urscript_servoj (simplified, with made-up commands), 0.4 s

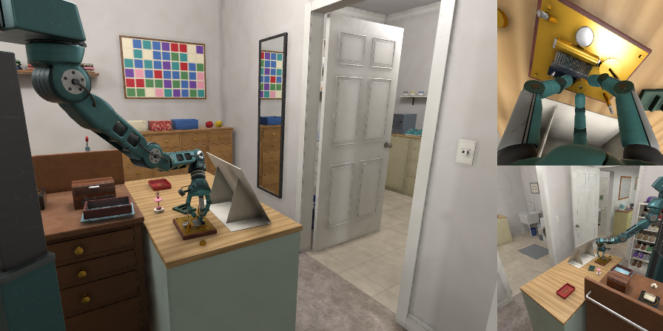R joints 5 41 44 -32 -110 -55, 538 -92 59, 0 1 -100, 70 72 0, 29, tips 0 -23 153, 20 11 153, -20 11 152. Torso joints 806. Base. Camera -422 -773 545, 88 42 -23, 43 -90 1
servoj([0.0843, 0.7211, 0.7644, -0.5507, -1.9204, -0.9607])
rq_move(205)
set_thumb([0.000, -0.023, 0.153])
set_index([0.020, 0.011, 0.153])
set_middle([-0.020, 0.011, 0.152])
set_torso([0.806])
set_base([0.000, 0.000, 0.0000])

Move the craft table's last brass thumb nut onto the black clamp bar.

servoj([0.0810, 0.7038, 0.8214, -0.5706, -1.9372, -1.0119])
rq_move(197)
set_thumb([0.000, -0.025, 0.153])
set_index([0.022, 0.013, 0.153])
set_middle([-0.022, 0.012, 0.152])
